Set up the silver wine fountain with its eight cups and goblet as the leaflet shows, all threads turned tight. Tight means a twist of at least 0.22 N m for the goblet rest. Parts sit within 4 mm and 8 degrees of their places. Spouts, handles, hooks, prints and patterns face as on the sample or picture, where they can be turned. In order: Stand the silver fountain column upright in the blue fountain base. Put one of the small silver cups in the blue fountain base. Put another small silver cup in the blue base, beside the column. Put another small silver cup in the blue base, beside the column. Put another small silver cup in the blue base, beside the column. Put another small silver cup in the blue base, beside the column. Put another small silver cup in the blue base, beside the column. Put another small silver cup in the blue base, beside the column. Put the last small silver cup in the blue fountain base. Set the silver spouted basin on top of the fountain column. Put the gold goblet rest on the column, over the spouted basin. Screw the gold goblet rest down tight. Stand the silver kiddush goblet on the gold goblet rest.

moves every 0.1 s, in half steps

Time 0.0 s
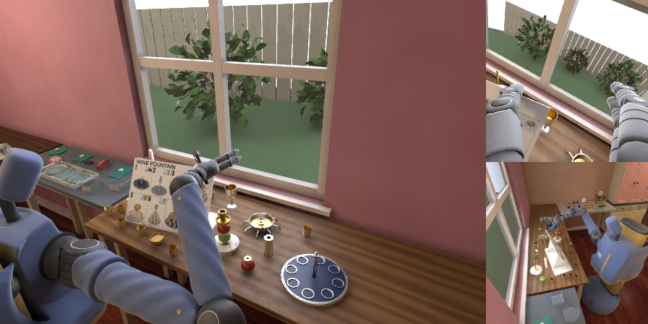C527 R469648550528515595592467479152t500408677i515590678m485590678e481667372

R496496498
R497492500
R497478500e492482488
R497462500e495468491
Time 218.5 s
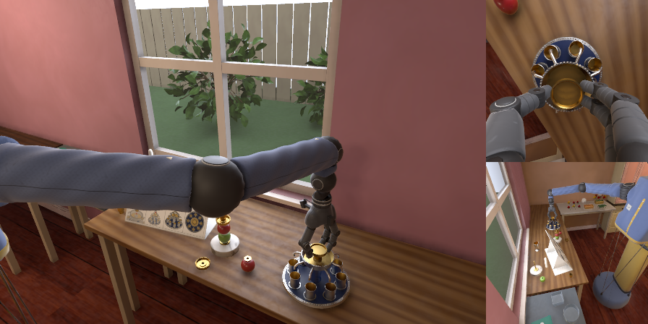C527 R558689459500600500589500546048t500462677i515532677m485534678e482581385

R499496499500572497500e501492516
R500494494500546500500t500518495i500492498m500485496
R500494492500526500500e502492520
Ri500495499m500482496
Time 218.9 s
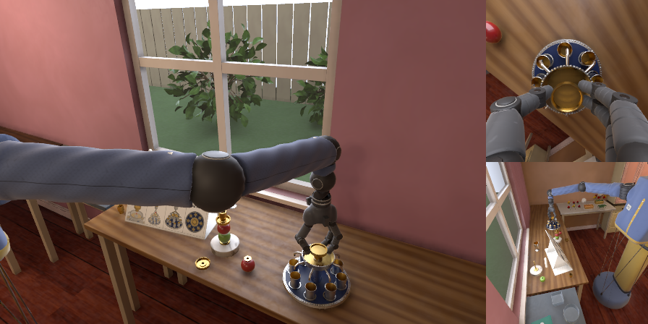C527 R558689460500600500598500521047t500464676i515529677m485537678e482579386

R497494489
hold
hold
R496494496500502500500t500514496m500483496
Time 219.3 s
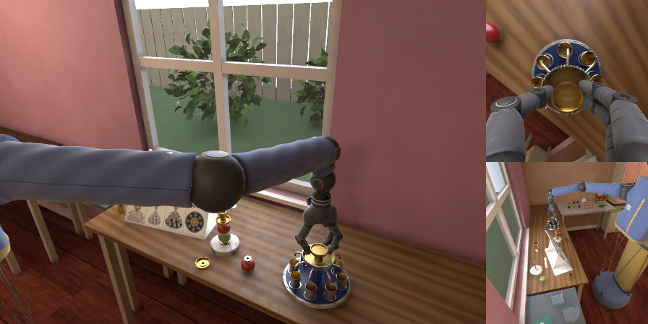C527 R558689460500600500598500521047t500464676i515530677m485537679e482578385

R496494498500500500500t500506499i500497500m500493499e502498526
R497494500t500499500i500501500m500501500e501496527
R496494498t500498500i500502500m500502500
Rt500497500i500503500m500503500
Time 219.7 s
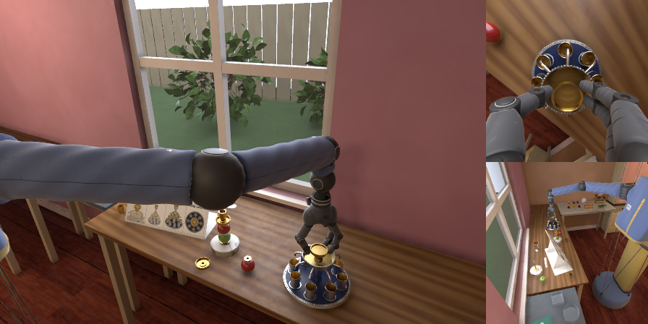C527 R558689460500600500598500521051t500462676i515532678m485540679e482577385

Rt500496500i500504500m500503500
Rt500494500i500510500m500505500
Ri500510500m500503499
Ri500507500m500501499
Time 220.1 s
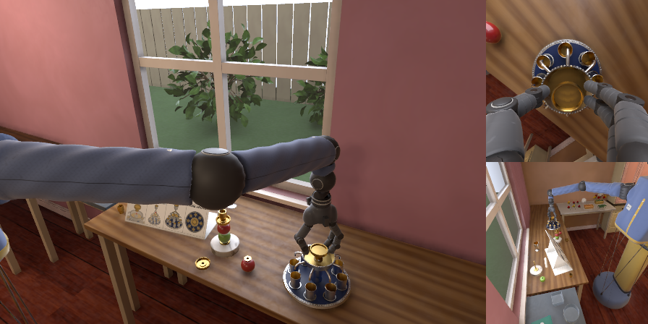C527 R558689460500600500598500520063t500457676i515541678m485543678e482577386

R497494500t500496500i500506500m500503499
R497492500
R496484498m500502500e501490516
R496474498i500501500e502474517
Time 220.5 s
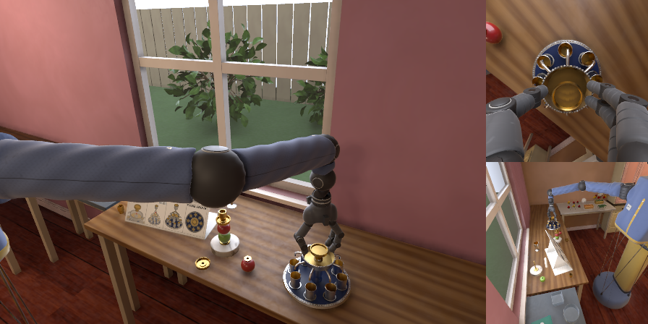C527 R558687460500600500598500521069t500454676i515545678m485546678e483576386

R494458506500494500500e500466517
R488444514500484500500e504460521
R478440526500468500500
R469446540500450500500
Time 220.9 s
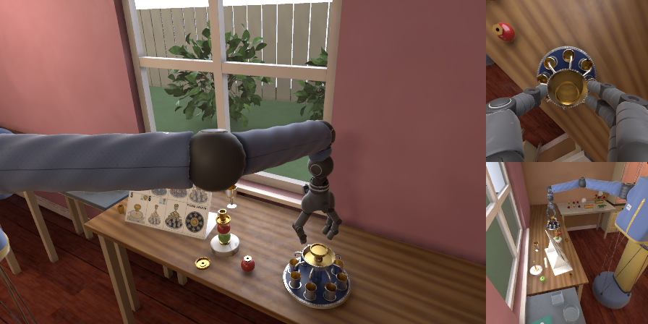C527 R555677464500600501593499536069t500453676i515545678m485545678e483567386

R460466551499438501500e500454544
R457484557497434500500e499456551
R456492558499432499500
R453504555499430501500
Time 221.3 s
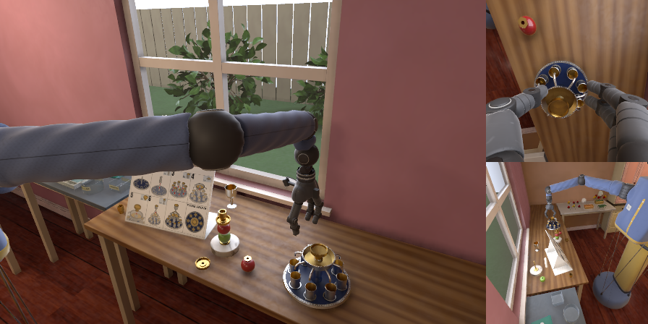C527 R547675476501600500565499576069t500453676i515545678m485545678e483559392

R456504555500430503500
R457506557500432503500
R456504555500432500500e496494551
R455502557500430500500e494490555
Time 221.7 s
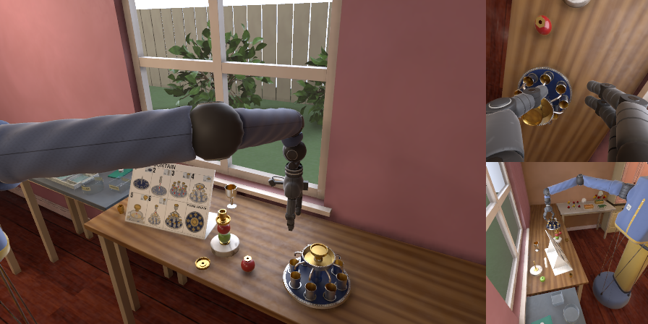C527 R540677487500600500527500596069t500453676i515545678m485545678e482558400

R456502555500430500500e494492549
R458504554500432503500
R459504553500432503500
R458506554500432503500
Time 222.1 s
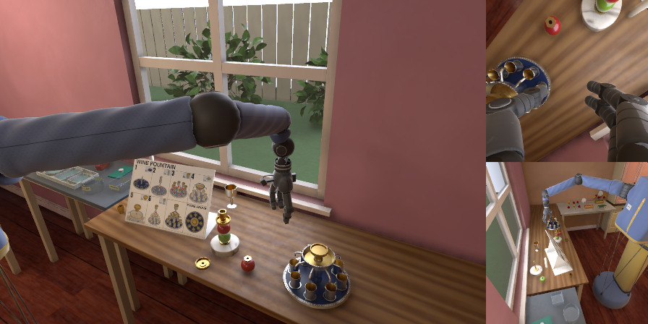C527 R530678500499600500470500595069t500453676i515545678m485545678e481555409

R459504553500430500500
R459504555500430500500
R459504555499430501500
R458502554499432501500
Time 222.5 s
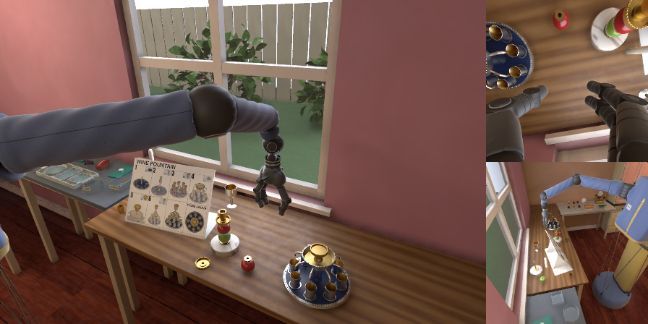C527 R523680510499600499432500573069t500453676i515545678m485545678e479554420

R459502553499432501500
R459502553500432500500
R459502555500430500500e483510558
R458500554499430501500e481514559
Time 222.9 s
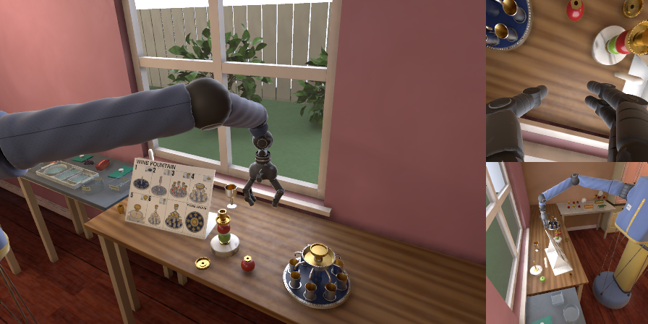C527 R514681523499600498403500525069t500453676i515545678m485545678e476553430

R459500553497430500500e479506562
R460500554499432499500e477504563
R459500553499432499500e479516559
R460500551497432500500
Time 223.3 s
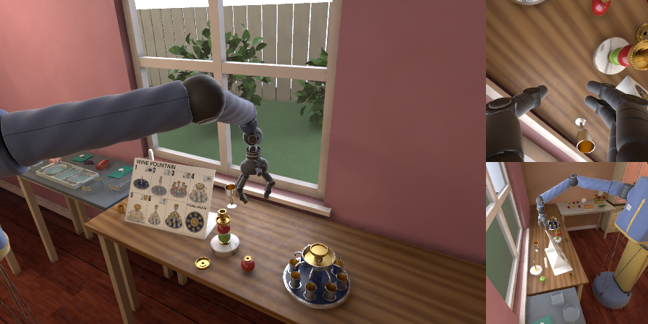C527 R507682533501600496402500481069t500453676i515545678m485545678e472553441

R462502550497430500500
R462504550497430500500e474514557
R462502550497432497500e475516554
R462502550497432497500e473510553
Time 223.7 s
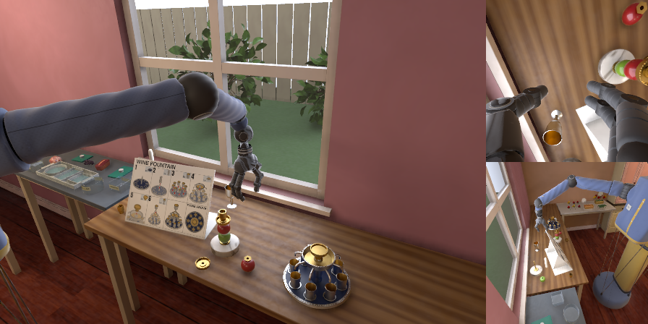C527 R499684545504600495427500432069t500453676i515545678m485545678e467553451

R463498554496430496500e469506557
R463496560495432491500e464512564
R461492570493432487500e462514564
R461484581493434481500
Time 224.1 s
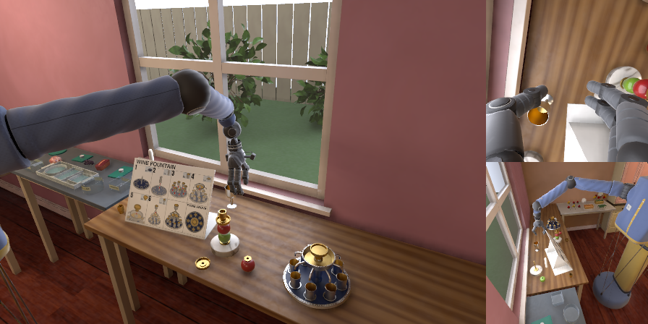C527 R493683559513599496469500405069t500453676i515545678m485545678e461553463

R461476590495440474500
R456472594497446467500e446500574
R450480584498454463500e456516558
R443502559501464463500e471532542
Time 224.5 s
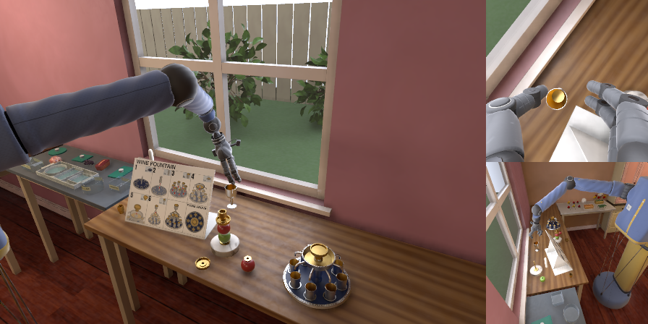C527 R484680577535594501506499400069t500453676i515545678m485545678e451552476

R445520538504474466500
R456538517504484475500
R472538505505490485500
R484528501
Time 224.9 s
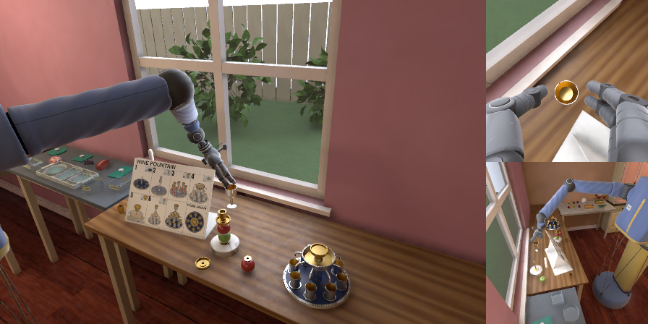C527 R477687581549587508517500401069t500453676i515545678m485545678e447556481

R496514498
R497506500e500528506
Re503526500
R497498497
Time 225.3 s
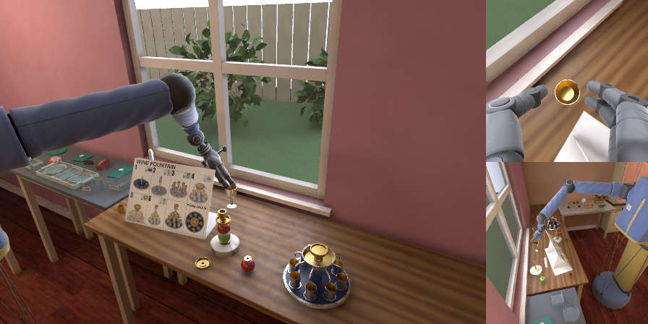C527 R477689581549587509517500401069t500453676i515545678m485545678e447559481

hold
hold
R497496500499500499500
hold
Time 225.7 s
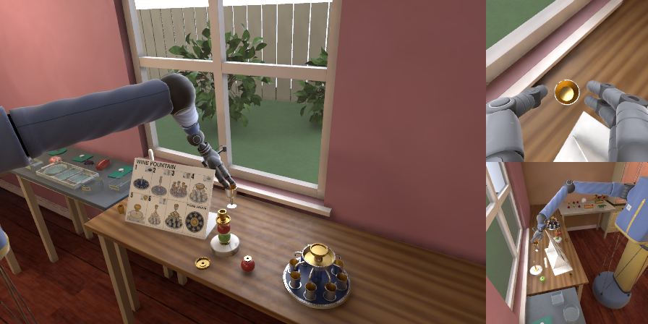C527 R477689581549587508517500401069t500453676i515545678m485545678e447559481

hold
hold
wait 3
R500512497
R502526496501500499500
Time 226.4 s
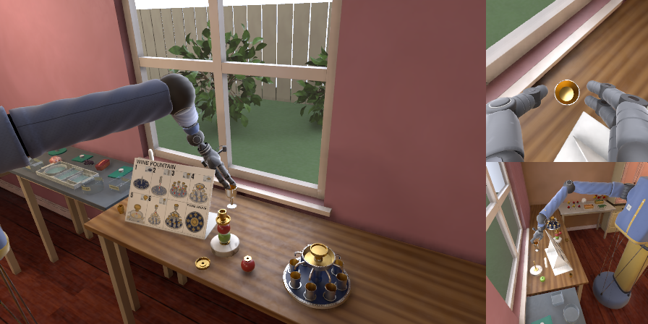C527 R477689581549587508517500401069t500453676i515545678m485545678e447560481

R502540496
R501542499
R499542499
R497536500
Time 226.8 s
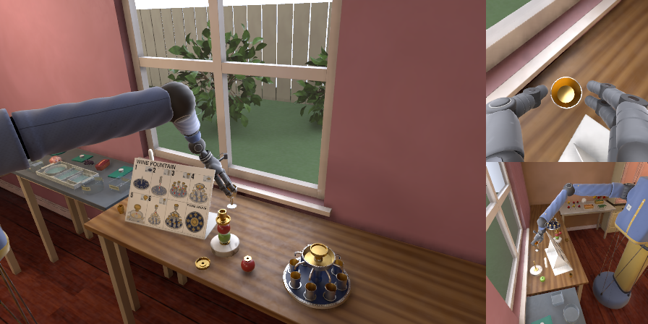C527 R478698581549586508517500401069t500453676i515545678m485545678e446566482

R497524500
R499514499
R499502499
R499500499
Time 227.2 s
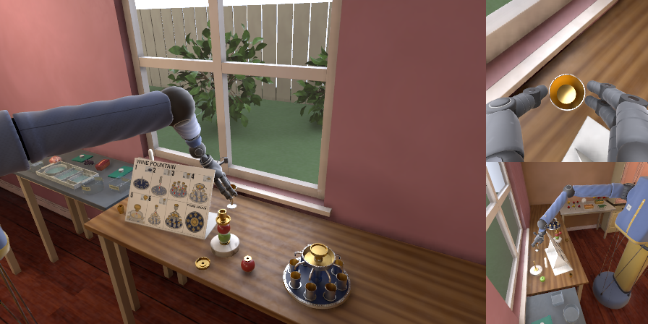C527 R478703581550586509517500401069t500453676i515545678m485545678e446569483

hold
hold
hold
R496496498t500508500i500492500m500492500
Rt500512500i500488500m500488500
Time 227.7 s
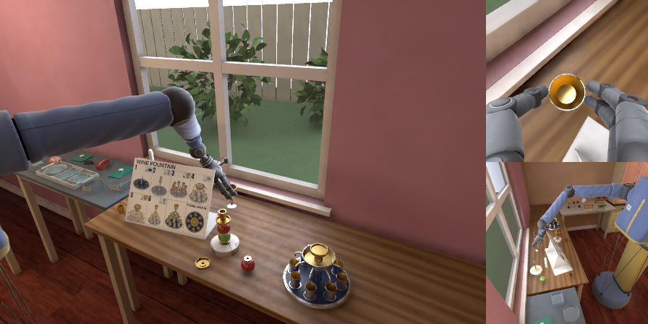C527 R478703581550586509517500401063t500457676i515542678m485542678e446569483

Rt500512500i500488500m500488500
Rt500502500i500499500m500499500
Rt500502499i500499499m500499499
Rt500505498i500497499m500497499
Rt500508498i500493499m500493499
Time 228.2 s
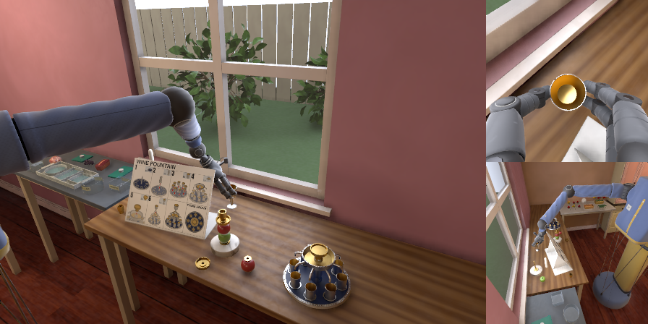C527 R478703581550586509517500401049t500464676i515536677m485536677e446569483

Rt500507499
hold
Rt500507499
hold
R499486499
R500468497
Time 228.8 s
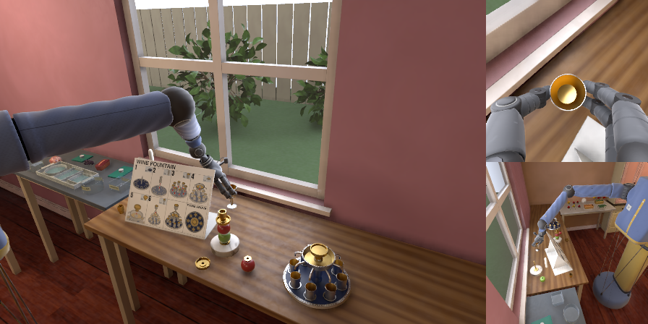C527 R478703581550586509517500401047t500465676i515535678m485534678e446569483

R513446493500502503500
R533430482498502507500
R553428469498502510500
R568436455498500510500e545478443
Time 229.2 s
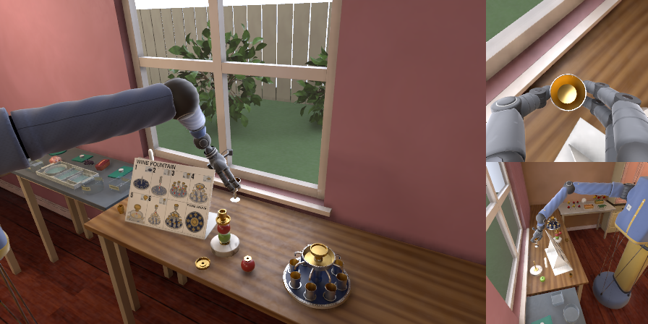C527 R485691577546588508516500401047t500465676i515535678m485534678e452561476

R568448441498500507500e553496428
R567452428498498504500e554492421
R562456417e550478419
R556458411499498499500
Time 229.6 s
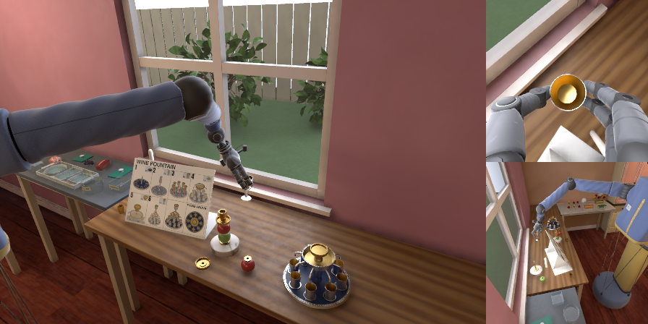C527 R499681563543590508517500402047t500465676i515535678m485534678e463556459

R549462409500498497500
R548464408500496497500
R549462407
R552464407500498497500
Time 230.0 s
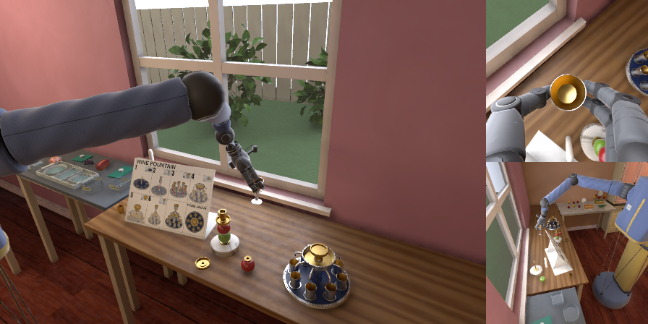C527 R509675547544589509520500402047t500465676i515535678m485534678e473550438

R552464407500498497500
R551464405500498497500e525484407
R549462407500498497500
R548464408499496499500e521504400
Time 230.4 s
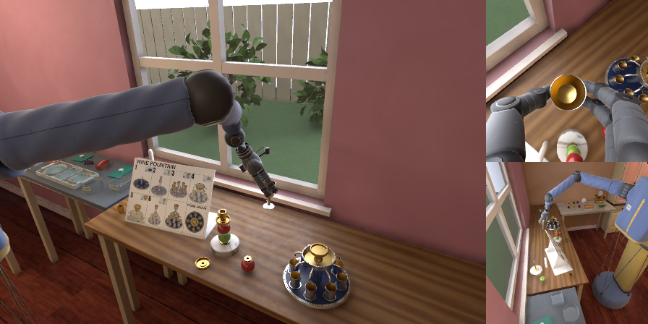C527 R522667525546588511522501402047t500465676i515535678m485534678e478546417

R549464407497498497500e520522396
R551464405499498496500
R551464405
R549462407500498497500
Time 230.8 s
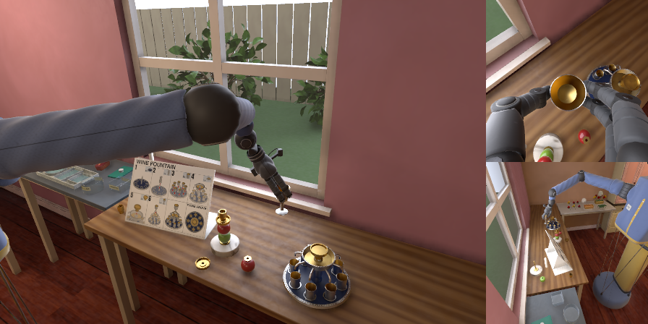C527 R533661505547587511524500403047t500465676i515535678m485534678e482548394

R546460406500498497500
R546462406500498497500
R546464406e494506409
R546466404e492508416
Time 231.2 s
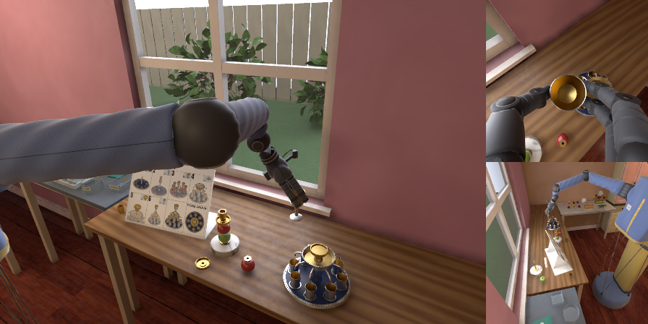C527 R543654485549586513525500403047t500465676i515535678m485534678e481549373

R546472404499502499500e489512419
R546482404499504499500e488518423
R543500412e489522436
R535520426500504500500
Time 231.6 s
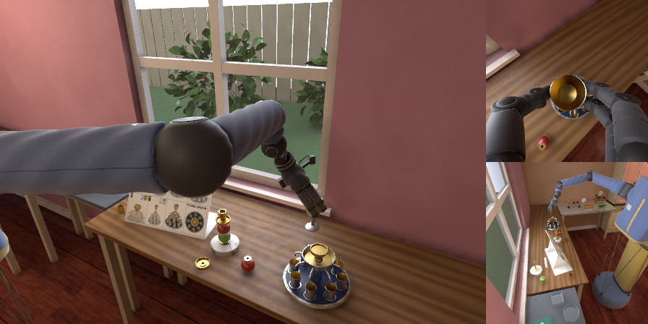C527 R554651466549586512524500403047t500465676i515535678m485534678e478552356

R523538448
R509546475
R499540493
R496526498
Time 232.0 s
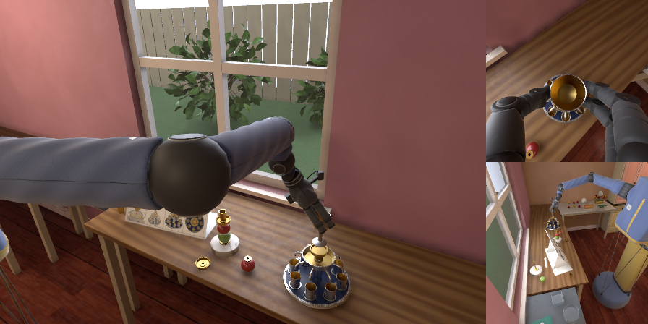C527 R557660459549587511522500403047t500465676i515535678m485534678e478556352

R496512498
R496502498e503516503
hold
hold
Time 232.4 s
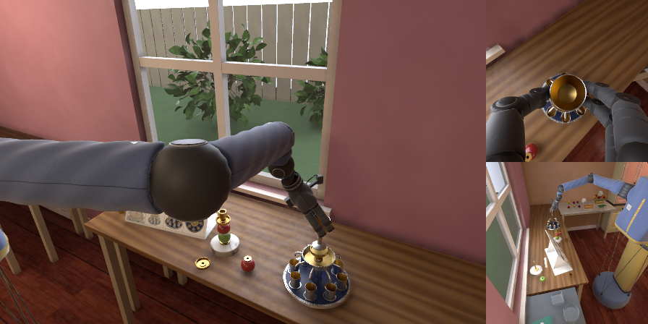C527 R557662458549586511522499403047t500465676i515535678m485534678e478558351

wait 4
R496494501
hold
hold
hold
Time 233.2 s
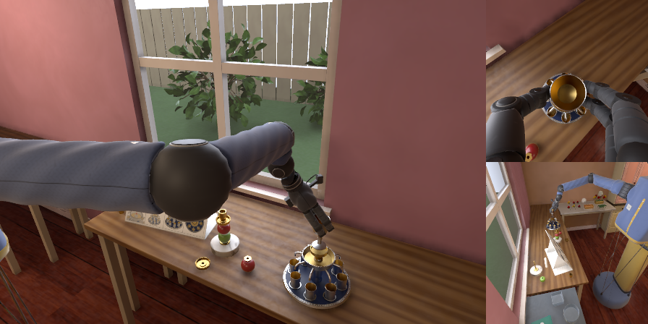C527 R557662459549586511522500403047t500465676i515535678m485534678e478558352

R497508500
R497518500499500501500
R497518500
R497512500
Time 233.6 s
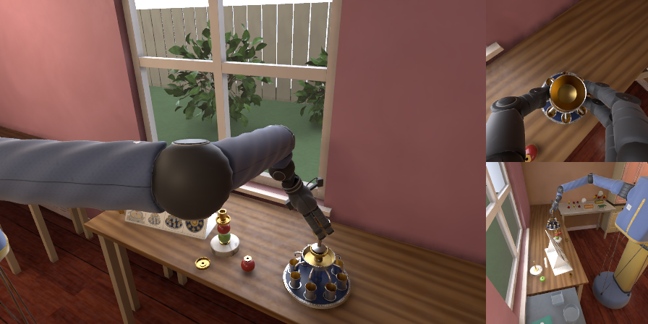C527 R557666459549587510522499403047t500465676i515535678m485534678e478559353

R496506498
hold
hold
R497496500t500505499i500496499m500496499
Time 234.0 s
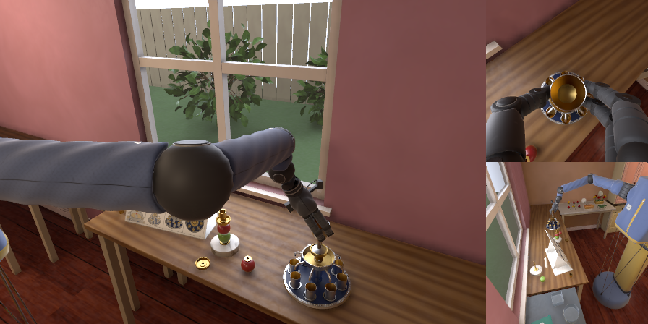C527 R557667459549587510522499403047t500465676i515535678m485534678e478559353

Rt500502500i500499500m500499500
Rt500499500i500501500m500501500
Rt500498500i500502500m500502500
Rt500497500i500503500m500503500
Rt500496500i500504500m500504500
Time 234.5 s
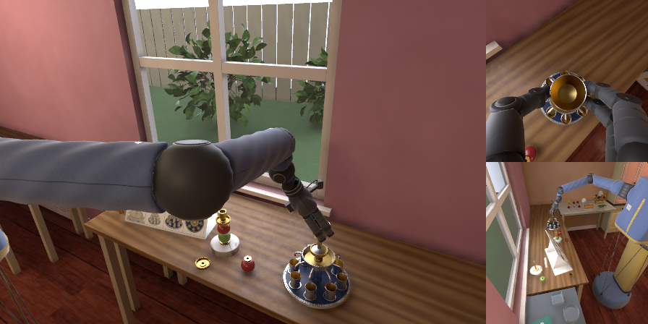C527 R557667459549587510522499403052t500462676i515537678m485536678e478559353

Rt500492500i500508500m500508500
Ri500506500
hold
hold
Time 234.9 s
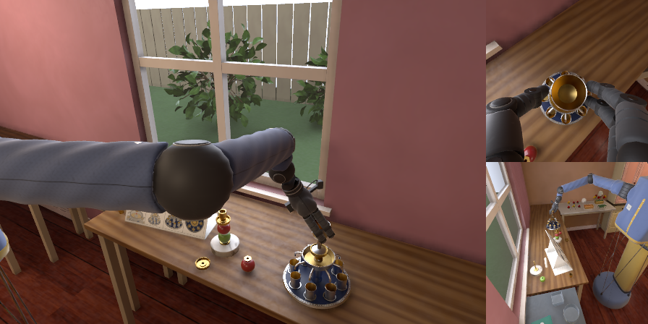C527 R557667459549587510522499403067t500455676i515544678m485544678e478559353

Rt500499500
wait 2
R494480500
R493462498
R493450498
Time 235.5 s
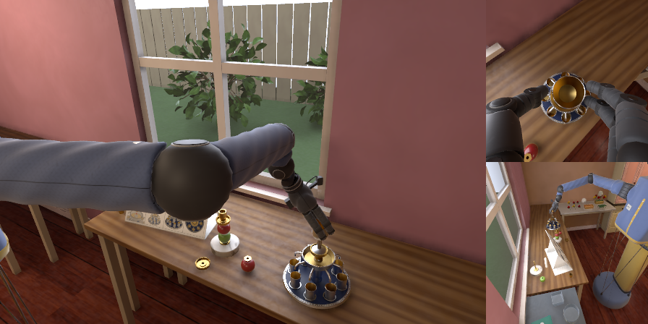C527 R557663459549587511522499403067t500455676i515544678m485544678e478559352

R492444497
R476436492
R458428490500498500500
R441428487
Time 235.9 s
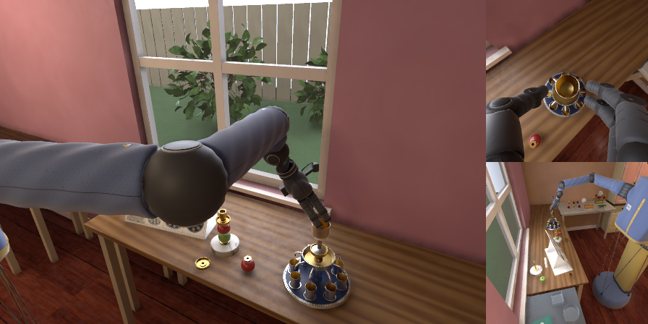C527 R553652458549587511523499403067t500455676i515544678m485544678e477557347

R431432485
R438446487500502500500
R455460493499504501500
R473474495e500488503
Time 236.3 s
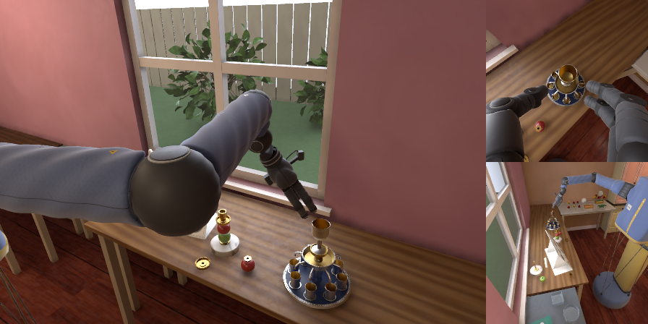C527 R541640455549586511522500403067t500454676i515544678m485544678e475557342

R484484498
R490490498
hold
hold
